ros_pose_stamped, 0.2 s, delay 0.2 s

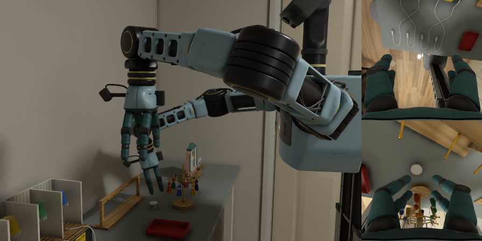R 531 -259 878, -24 -8 -97, 28 -96 1, 40, tips 19 -28 131, 19 28 131, -19 28 131, -19 -28 131. L 453 255 1131, 0 0 -100, 0 -100 0, 112, tips 19 66 131, 19 -66 131, -19 -66 131, -19 66 131. Base. Camera 267 1004 1290, 14 -98 -13, -99 -14 1
right_pose: {position: {x: 0.5313, y: -0.2595, z: 0.8779}, orientation: {x: 0.982, y: 0.141, z: -0.124, w: 0.021}}
right_gripper: {position: 0.0400}
right_thumb: {thumb_x: 0.0186, thumb_y: -0.0281, thumb_z: 0.1313}
right_index: {index_x: 0.0186, index_y: 0.0280, index_z: 0.1312}
right_middle: {middle_x: -0.0186, middle_y: 0.0284, middle_z: 0.1313}
right_ring: {ring_x: -0.0186, ring_y: -0.0281, ring_z: 0.1314}
left_pose: {position: {x: 0.4534, y: 0.2552, z: 1.1309}, orientation: {x: 1.000, y: 0.000, z: -0.001, w: 0.000}}
left_gripper: {position: 0.1117}
left_thumb: {thumb_x: 0.0186, thumb_y: 0.0661, thumb_z: 0.1310}
left_index: {index_x: 0.0186, index_y: -0.0661, index_z: 0.1310}
left_middle: {middle_x: -0.0186, middle_y: -0.0661, middle_z: 0.1310}
left_ring: {ring_x: -0.0186, ring_y: 0.0661, ring_z: 0.1310}
base: {forward: 0.0000, left: 0.0000, turn_left: 0.000}

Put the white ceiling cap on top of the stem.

right_pose: {position: {x: 0.5214, y: -0.2547, z: 0.8660}, orientation: {x: 0.946, y: 0.298, z: -0.125, w: 0.039}}
right_index: {index_x: 0.0186, index_y: 0.0281, index_z: 0.1311}
right_middle: {middle_x: -0.0186, middle_y: 0.0288, middle_z: 0.1317}
right_ring: {ring_x: -0.0186, ring_y: -0.0280, ring_z: 0.1316}
left_pose: {position: {x: 0.4530, y: 0.2542, z: 1.1308}, orientation: {x: 1.000, y: 0.000, z: 0.000, w: 0.000}}
base: {forward: 0.0000, left: 0.0001, turn_left: 0.000}
